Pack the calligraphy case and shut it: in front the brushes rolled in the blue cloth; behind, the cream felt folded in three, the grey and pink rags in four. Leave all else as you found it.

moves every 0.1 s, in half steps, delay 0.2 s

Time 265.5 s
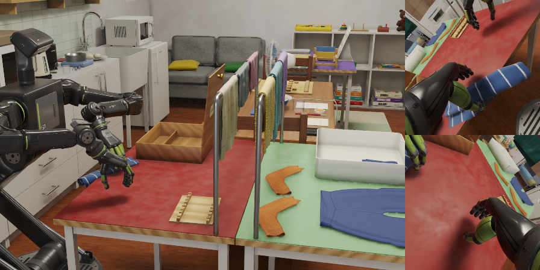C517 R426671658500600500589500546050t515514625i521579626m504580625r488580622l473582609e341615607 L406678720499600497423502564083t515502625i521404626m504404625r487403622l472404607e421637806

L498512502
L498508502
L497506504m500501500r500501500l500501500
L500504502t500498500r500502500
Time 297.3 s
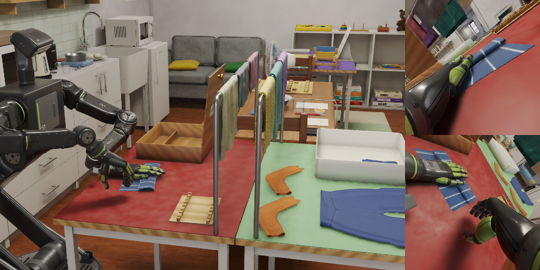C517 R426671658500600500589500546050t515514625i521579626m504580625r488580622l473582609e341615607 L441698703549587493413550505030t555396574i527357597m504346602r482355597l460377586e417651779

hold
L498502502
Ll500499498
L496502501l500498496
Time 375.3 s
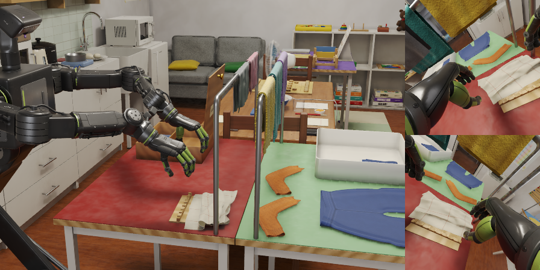C517 R486646618524597508596478483046t515516625i521577626m504578625r487578622l473580609e389595573 L494647661520597484404522516046t515484624i521422626m504423626r488422622l473420609e432597744

R530540478503488494500e508524511 L511546471497490495500
R523540481503490494500e510526512 L510544477499492496500
R516530488 L507532485498494498500
R511516494500496498500 L502518490498496498500
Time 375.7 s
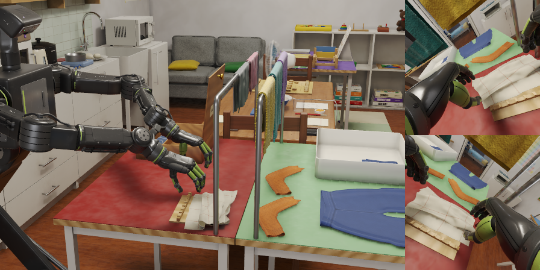C517 R493657613525596512597475492046t515516625i521577626m504578625r487578622l473580609e390600575 L497659655524596485404525508046t515484624i521422626m504423626r488422622l473420609e432604735

R504504499 L501506496
R500500500
hold
hold
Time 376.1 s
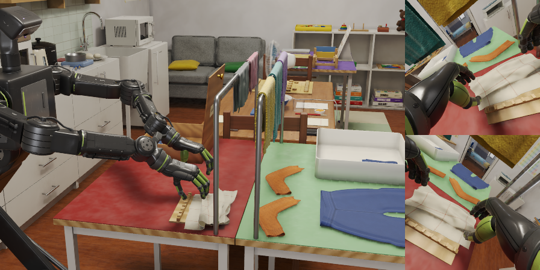C517 R495660612526596512597475494046t515516625i521577626m504578625r487578622l473580609e391601576 L497662654525596484404526507046t515484624i521422626m504423626r488422622l473420609e432606733

R498504500500500498500t501502499i500499500r500499500l500499500 L500504500500500502500t500499500i500501500m500501500r500501500
R500512500501500496500t501506499i500497500m500499500r500496500l500496500 L502512498499500506500r500502500l500502500
R502520498499500494500t500504500i500496500m500496500 L505522495500500510500t500495499i500503499m500502499
R504524499499500494500t500503500i500498500m500499500r500495500l500495500 L507528493500498510500t500496500i500504500m500504500r500503500l500503500
R506528499499500494500t500503500i500496500m500496500 L508532491500500512500t500496500i500502500m500502500
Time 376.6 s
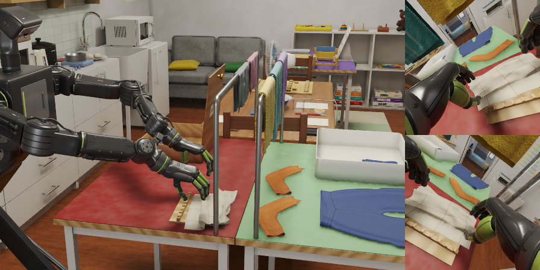C517 R495662612528595513596473494042t515520624i521575626m504577625r487576622l473577609e391604576 L498664653522596484403523507045t515483624i521423626m504423626r488423622l473421609e432607731

R507530497499500494500t500501500i500498500m500499500r500495500l500496500 L507532493500500512500i500503500m500503500r500503500l500503500
R504526499499500494500t500506499i500496499m500498500r500497500 L505530495500500512500t500497500
R504520499499500494500t500504500i500496500m500495500r500497500l500497500 L505524497500500510500t500499500m500502500r500502500l500502500
R502516500501500494500 L503516496501500506500t500496500i500502500
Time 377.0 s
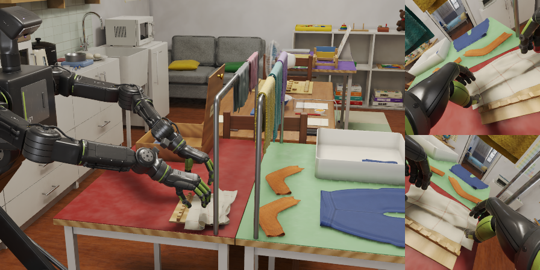C517 R497669611532594512595469494036t515522624i521572625m504574625r487570622l473573609e391610578 L500671651513598485401514506037t515478624i521427625m504427625r488426622l473425609e431611725

R500510500501500496500m500496500 L500512498501500504500t500501500i500499500
Rt500503500i500498500m500499500 Lt500501500i500501500
R498498502t500499500i500499500 L500498502
Rt500499500i500501500m500499500 Li500501500
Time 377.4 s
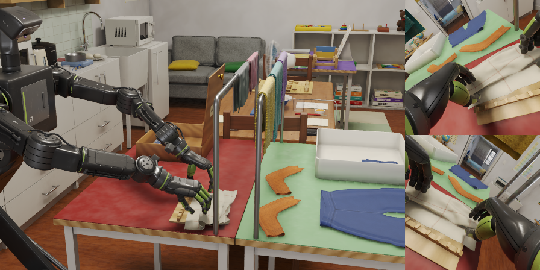C517 R498672610535593512594466494027t515526624i521568625m504569625r487568622l473571609e391613578 L500675650508599485401509506034t515477624i521428625m504428625r488428622l473426609e430612721

Ri500501500
L498498502
R498500502 L498500502
R498502502 L498502502
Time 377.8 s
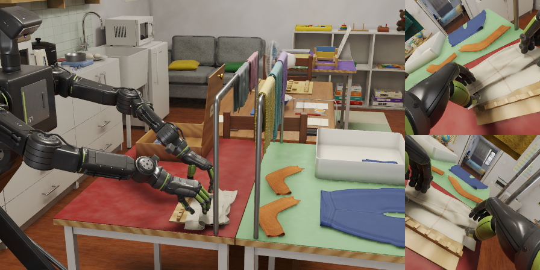C517 R498672610535593512594466494027t515526624i521568625m504568625r487568622l473571609e391613578 L501675650508599485401509506034t515478624i521429625m504428625r488428622l473426609e430612721

R498506502 L498506502
R500508502 L498508502
R500508502 L500508502
R500506502 L500508502500498500500
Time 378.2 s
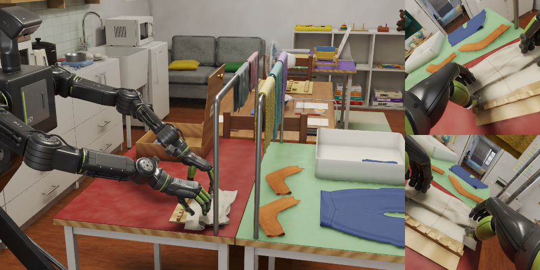C517 R499674610535593512594466494027t515525624i521568625m504568625r487568622l473571609e391614579 L501677650508599485401509506034t515478624i521429625m504428625r488428622l473426609e430613721

R500506502 L498508502
R500506502 L498508502
R498508502498502500500 L500510502
R498506502 L500508502
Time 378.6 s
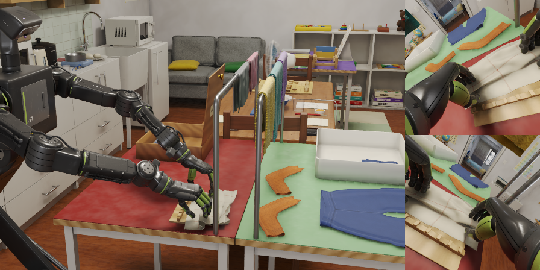C517 R499676610535593512594466494027t515525624i521568625m504568625r487568622l473571609e391615580 L501679650508599486401509506034t515478624i521429625m504428625r488428622l473426609e429614720

R498506502 L498506502
R498496502 L498498502
hold
hold
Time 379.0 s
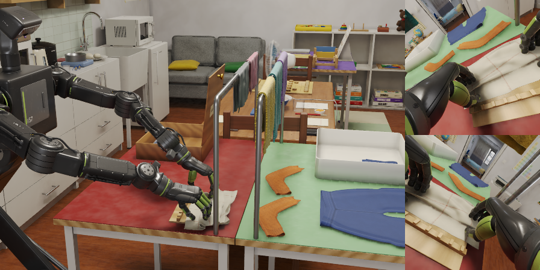C517 R499677610535593511594465494027t515525624i521568625m504568625r487568622l473571609e391616580 L501680650508599486401509506034t515478624i521429625m504429625r488428622l473426609e429615719

hold
R498496502
hold
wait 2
Rt500505500i500495500m500496500r500494500l500495500 Lt500496500i500504500m500505500r500505500l500505500
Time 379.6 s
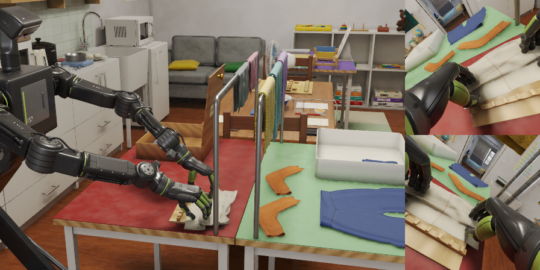C517 R499677610535593511594466494027t515525624i521568625m504568625r487568622l473571609e391616580 L501680650508599486401509506034t515478624i521429625m504429625r488428622l473426609e429615719

hold
R500498502i500495500m500495500r500494500l500495500 Lt500496500i500504500m500505500r500505500
Rt500504500i500494500m500495500r500494500l500495500 Lt500496500i500504500m500505500r500505500l500505500
R498498502i500495500m500495500r500494500l500495500 Lt500496500i500504500m500505500r500505500l500505500
Rt500504500i500494500m500495500r500494500l500495500 Lt500496500i500504500m500505500r500505500l500505500
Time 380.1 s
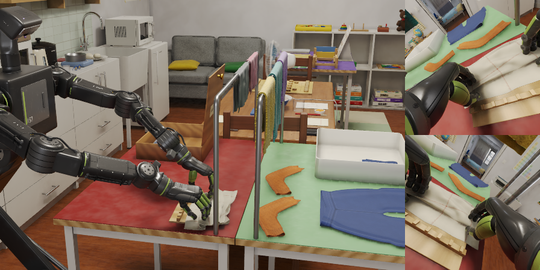C517 R499677610535593511594466494016t515531624i521562626m504562625r487561622l473564609e391616581 L501680650508599486401509506024t515473624i521434625m504435625r488434622l472432609e429615719

Rt500504500i500494500m500495500r500494500l500495500 Lt500496500i500504500m500505500r500505500l500505500
Rt500504500i500494500m500495500r500494500l500495500 Lt500496500i500504500m500505500r500505500l500506500
Rt500504500i500494500m500495500r500494499l500495500 Lt500496500i500504500m500505500r500505500l500506500
Rt499504500i500494499m500495500r500494499l500495500 Lt499496500i500504500m500506500r500505500l500506500
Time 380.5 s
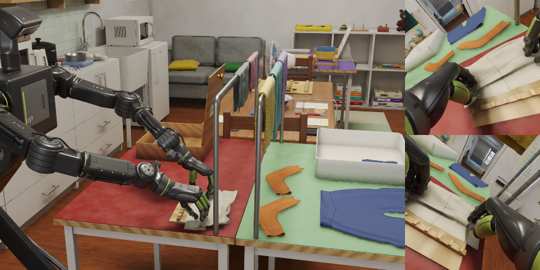C517 R499677610535593511594466494003t516536624i521554626m504555625r487552622l473557609e391616580 L501680650508599486401509506012t516468624i521440625m504442626r488441622l472440609e429615719

Rt499504500i500494498m500495500l500495500 Lt499496500i500504500m500506500r500505500l500506500
Rt500505500m500495500l500495500 Lt500495500i500505500m500506500r500506500l500506500
Rt500506500i500497499m500495500l500496500 Lt500495500i500505500m500506500r500506500l500506500
Rt500507500 Lt500495500i500505500m500505499r500506500l501505500
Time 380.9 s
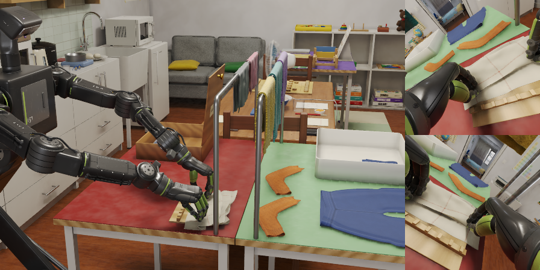C517 R499677610535593511594466494000t515539625i521549625m504550626r487547621l473552609e391616580 L501680650508599486401509506002t515464624i521444625m504448626r488447622l472446610e429615719

Rt500507499 Lt500495500i500505500
Rt501506498i499498499m500498499 Lt500494500i500505500
Rt501510496i499495498m500496498 Lt500493500i500505499
Rt501513495i499493497 Li499503499
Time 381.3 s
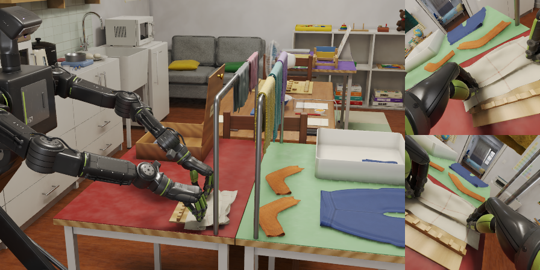C517 R499677610535593511594466494000t515541625i521551626m504548626r487547621l473549609e391616580 L501680650508599486401509506000t515460626i522449626m504452625r488453622l473451610e429615719

Lt501493497i499505498m500502499
Lt501487496i499509497m501504499
Lt501486495i499510496
hold
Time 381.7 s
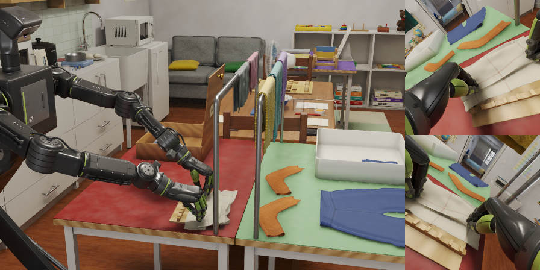C517 R499677610535593511594466494000t515543625i521551625m504548626r487547621l473549609e391616580 L501680650508599486401509506000t515458625i522449626m504452625r488453622l473451610e429615719

Lm500503498
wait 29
R500498502
R500500502
L500498502
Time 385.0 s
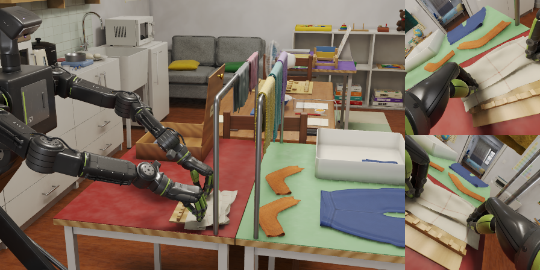C517 R499677610535593511594466494000t515543625i521551625m504548626r487547621l473549609e391616581 L501680650508599486401509506000t515457625i522449626m504453625r488453622l473451610e429615719

R498500502
hold
R500500502
hold
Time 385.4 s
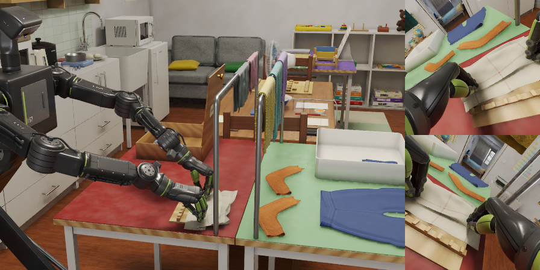C517 R500677610535593511594465494000t515543625i521551625m504548626r487547621l473549609e392616581 L501680650508599486401509506000t515457625i522449626m504453625r488453622l473451610e429615719

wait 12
L497498504
hold
hold
R498496502
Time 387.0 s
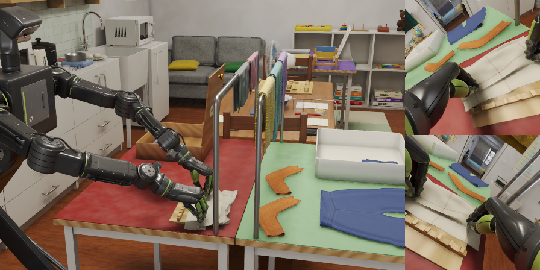C517 R500678610535593511594466494000t515543625i521551625m504548626r487547621l473549609e392616581 L501680650508599486401509506000t515457625i522449626m504453625r488453622l473451610e429615719

R498490502 L498494502
R498484502i499493498 L498490502i499509497
R498484502500500502500t501503498i499500500m500503499r499506501l498506501 L498486502t501496498i499502499m500496500r499493501l499495500
R496488501501500504500t501489500i501513502m499518502r499518502l498513501 L498486502t500512500i500488501m499480503r499484501l497485501
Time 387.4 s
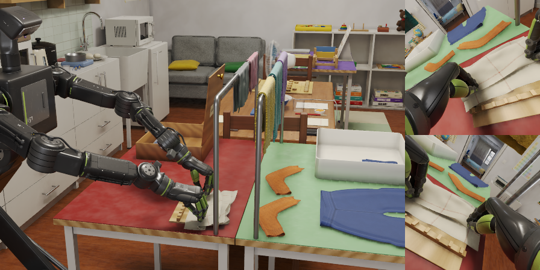C517 R500676610535593511594465494000t515543625i521551626m504548626r487547621l473549609e392615581 L501680650508599486401509506000t515457625i522449626m504453625r488453622l473451610e429615719

R495490503501500508500t500479500i501520500m500519500r499522502l499520501 L499488504t500522500i499480500m499473502r500476500l499475500
R495494503500498510500i501521500m500520500r501515500l501520499 L497490504t500522499i500481500m500483499r500482500l500481500
R493496503500498510500t500487500i499510498r501509498l501513499 Lt500515499i499486499m501490498r501491499
R489498504500500510500i499506499m501506499r501506499 L498496502501500496500r500494499l501494499
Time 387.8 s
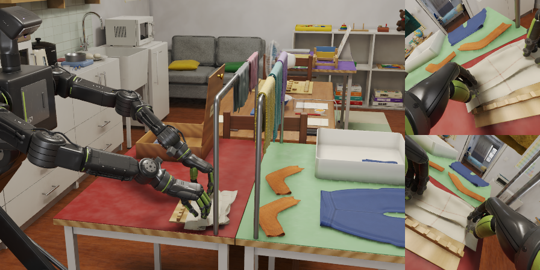C517 R499675610530595512595471494026t515526625i522567627m503567626r487568623l471569610e393611581 L501677650508599485401509506029t515474625i521432626m503429627r487431623l471429610e429614720

R487500506500500510500
R487502508500500510500r500502500 L498498500499502496500
R487500506500500510500 L498498500499502496500r500499500
R487500504501500508500 L498498502501500496500
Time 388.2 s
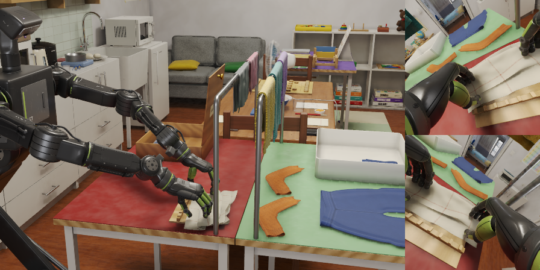C517 R497675611523597512597478494037t515521625i521573626m504573625r487573622l472575610e394608582 L502677650510598485401511506040t515481624i521426625m504426626r487425622l472423609e429614721

R489502504501500506500
R491502503
R493502503500500502500 L498500500
R496504501 L498504500
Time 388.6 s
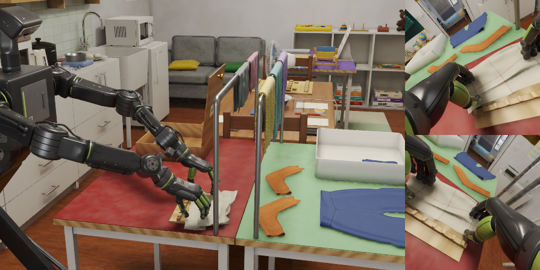C517 R495676611518597513598483494038t515520625i521573626m504573625r487573622l472575610e395607582 L502677650512598486401513506041t515481624i521425625m504426626r487425622l472423609e429614721

R498506502 L498506502
R498506502 L498506502498500498500
R497504504 L498504502
R497504504 L497504504
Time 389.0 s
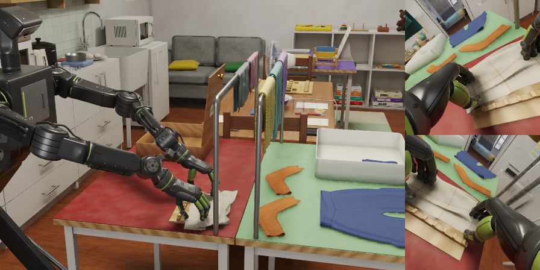C517 R495678611517598513598483494038t515520625i521573626m504573625r487573622l472575610e395608583 L502679650512598485401513506041t515481624i521425625m504426626r487425622l472423609e429615720

L497500504500500500500
hold
L500498502
hold
hold
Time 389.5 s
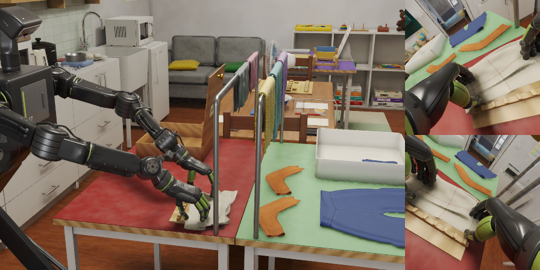C517 R495678611517598513598483494037t515521624i521573626m504573625r487573622l472575610e395608583 L502680650513598485401514506040t515481624i521425625m504426626r487425622l472423609e429616720

hold
L498500500
L498502500
L498504502m500499500
R498504502 L500504502
hold
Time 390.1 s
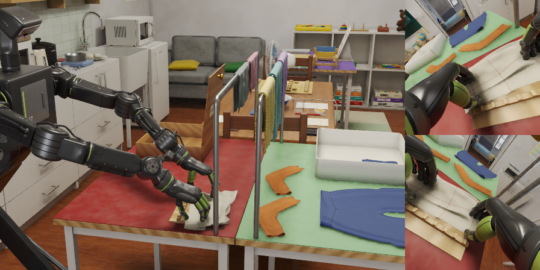C517 R495678611517598513598483494037t515521624i521573626m504573625r487573622l472575610e395608583 L502680650513598485401514506040t515481624i521425625m504427625r487425622l472423609e429616720

hold
Lt501500501m499498500
Rt500499500
hold
Lm500497500
hold
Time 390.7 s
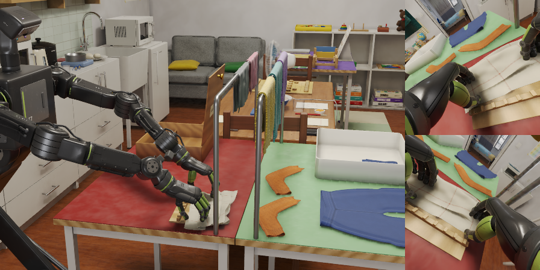C517 R495678611517598513598483494037t515521624i521573626m504573625r487573622l472575610e395608583 L502680650513598485401514506039t515480625i521425625m504426625r487425622l472423609e429616720

hold
R498504502500500502500 L500506502500500502500t501501500m500498501
R500506502501500504500t500498500 L500506502501500504500
R500506502501500506500 L500506502501500506500
R500506502501500508500 L500506502501500508500m500497502
R500504502499500508500 L500506502500500510500m500496502
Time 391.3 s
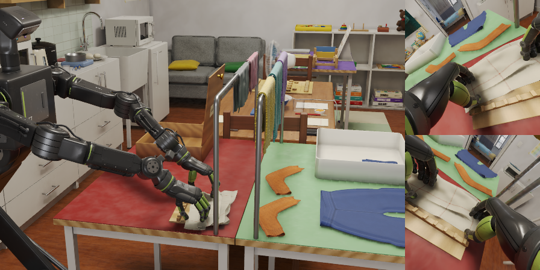C517 R495678611515598514599485494036t515522624i521573626m504573625r487573622l472575610e396608584 L502680650511598485401512506039t515480625i521426625m504427624r487425622l472423609e429616719

R500506502499500508500m499502501 L500506502500500510500i501500500
R500506502501500506500 Lm500496501
Rt500500501 L499506504501500504500
Rt500501500
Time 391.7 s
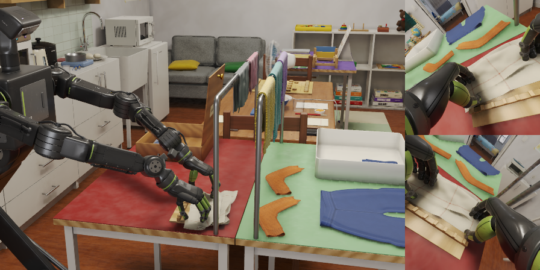C517 R495678612510599514599490494037t515520624i521573626m504571625r487573621l472575610e397608586 L502680649506599486400507506040t515481625i521426625m504426625r487425622l472423609e428615717

Rm499504501 Lm500496501
Rr500501500 Li499500500
Rm500504501
Rm500504501
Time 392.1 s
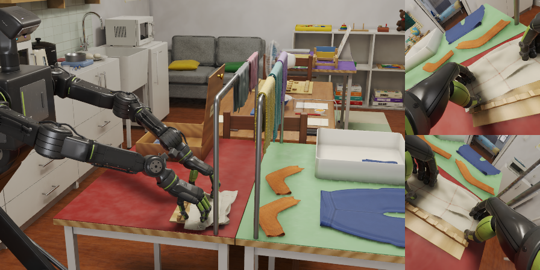C517 R496678612510599514599490494037t515521624i521573626m504572625r487573621l472575610e397609586 L502680649505599486400506506040t515481625i521426625m504425626r487425622l472423609e428615716

hold
Rt500501500i500497499m500502501r500499500l500499500 Lt500498500i500501500m500499501r500501500l500502500
Rt500504500i500493499m500496500r500495500l500496500 Lt500494500i500505500m500505500r500505500l500505500
Ll500506500
Rt500504500m500495500r500495500l500495500 Lt499495500i500505500m500506500r500505500l501505500
Rt500504500i500496500m500496500r500495500l500495500 L498502502t499495500i500505500m500505500r500505500l501505500
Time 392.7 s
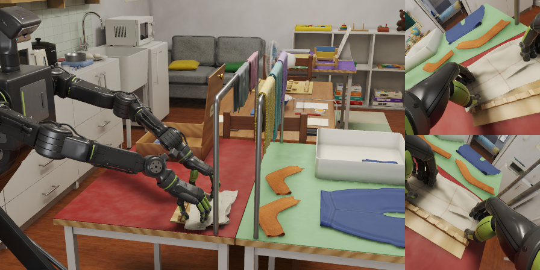C517 R496679612510599514599491494030t515523624i521567625m504568625r487569621l472571610e397609586 L502680650505599486400506506030t516476625i521430625m504431625r487429622l472428609e428615716

Rm500495500r500495500l500494500 Lt499495500i500505500m500505500r500505500l500505500
Rt500505500i500496500m500495500r500495500l500494500 L498502502t500495500i500505500m500505500r500505500l500505500
Rt500505500i500496500m500495500r500495500l500494500 Lt500495500i500505500m500505500r500505500l500505500
Rt500505500i500496500m500495500r500495500l500494500 L498504502t500495500i500505500m500505500r500505500l500505500
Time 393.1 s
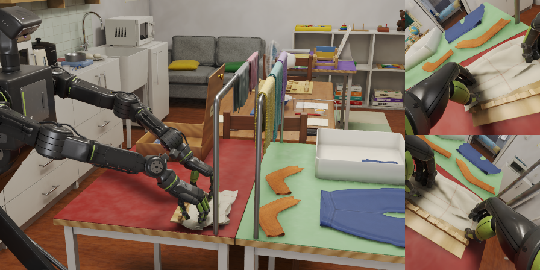C517 R496679612509599514599492494024t515525624i521564625m504563625r487564621l472565610e397609586 L502680650504599486400505506021t515471625i521436625m504436625r487435622l472434609e428615716

Rt500505500i500496500m500495500r500495500l500494500 Lt500494500i500505500m500506500r500505500l500505500
R496504501t500505500i500495500m500495500r500495500l500494500 Lt500493500i500505500m500506500r500505500l500505500
R496506501t499505500i500495500m500495500r500495500l500494500 Lt500493499i500505500m500506500r500505500l500505500
Rt499505500i500495500m500495500r500495500l500494500 Lt500492499i500506500m500506500r500505500l500505500
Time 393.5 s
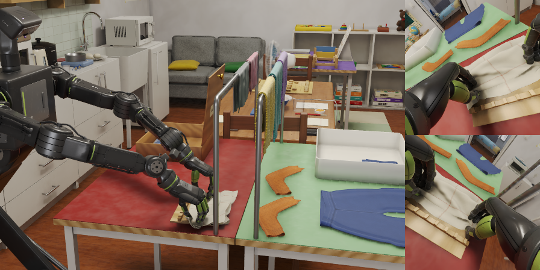C517 R496679612510599514599491494012t516532624i521559625m504558625r487558622l472557610e397609586 L502680650504599486400505506010t515467625i521442626m504441626r487441622l472440609e428615716

Rt499505500i500495500m500496500r500495500l501494499 L496506501t500493499i500506500m500506500r500506500l500505500
Rt500506500i500495500m500501500r500495500 Li500506500m500505500r500506500l500505500
Rt500507499i500494499m500501500r500495500l500497500 Lt500493499i500507498m500500499r500506500l500505500
Rt500508499i500493498r500495500 Lt500493498i500505498m500502499r500505500l501505500
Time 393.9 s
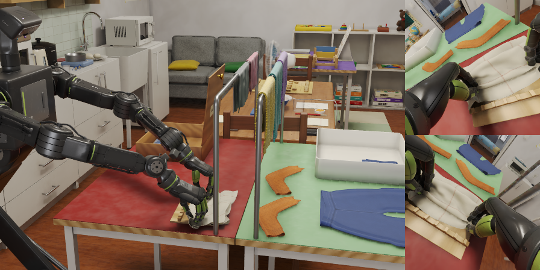C517 R496679612510599514599491494005t515535625i521555626m504555625r487551622l473550609e397609587 L502680649505599486400506506001t515463625i521447627m504447626r487449622l472447609e428615716

Rt500504499i500493498r500498500l499500500 Lt501487496i500507498m500503499
Rt500508498i499495498m500499500l500501500 Lt501484495i499507498m500505499
Rt501512496i499495498m500497499l500501500
Rt501514495i499495498
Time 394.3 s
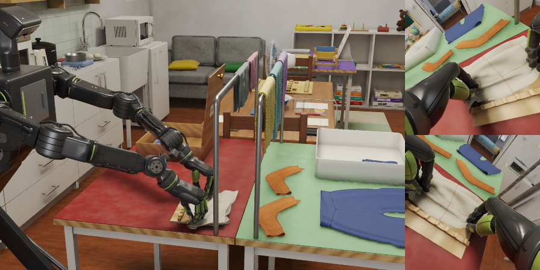C517 R496679612510599514599491494000t515538625i521550625m504555625r487548622l472550609e397609587 L502680649505599486400505506000t515463626i521448626m504447626r487453622l473451609e428616716

hold
Rt501509497
hold
hold
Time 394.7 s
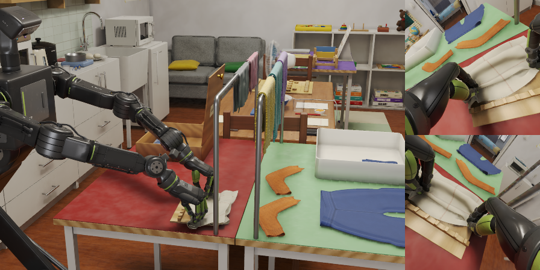C517 R496679612510599514599491494000t514543624i521551625m504554624r487548622l472550609e397609587 L502680649505599486400505506000t515463626i521448626m504447626r487453622l473451609e428615716

R498498500t502510497 L497498504t501482494i500509497m500505498
R500490500t503514494i499491496m500497499 L499490504t502478492i499511495m500506497
R502476500t503515494 L504476503i499512495
R502464500i499490496r500499500 L502464500498502498500t502478492
R500458500501502496500 L500458500499504496500
R500456500501504494500 L502456502499504494500
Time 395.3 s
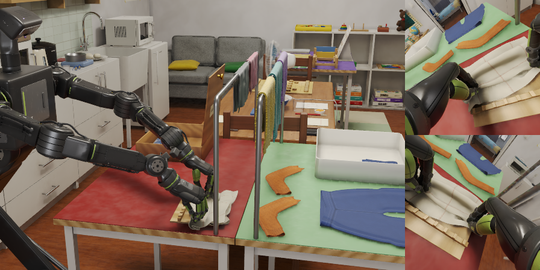C517 R497676611509599514599492494000t513545623i521551625m504553624r487548622l472550609e397607586 L503677649504599486400505506000t515461625i521447626m503448625r487453622l473451609e429614717

R500456500501504494500 L502456500499504492500
R500458500501504494500r500502500 L502456500497504491500
R500458500501504494500r500504500l500503500 L502458502497504491500
R500456502501504492500 L502456502499504492500
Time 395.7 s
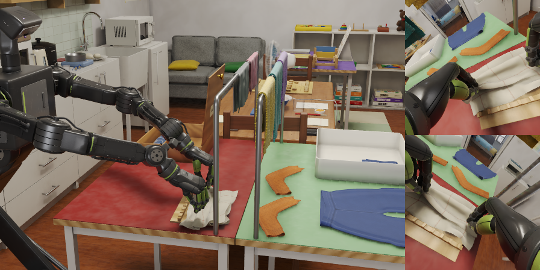C517 R497667611513598514599488491000t513545623i522551625m504553624r487547622l472550609e396602583 L504669649509599485401510509000t515461625i522447626m503448626r487453622l473451609e430610721

R500456500501504492500 L501456504499504492500e507478509
R498458500503504494500t502504498i499495498m500499500 L500458502499504494500
R498462500503504494500t501499500i500498499m500501501 L500462502499504494500
R496468499 L499468504499504494500
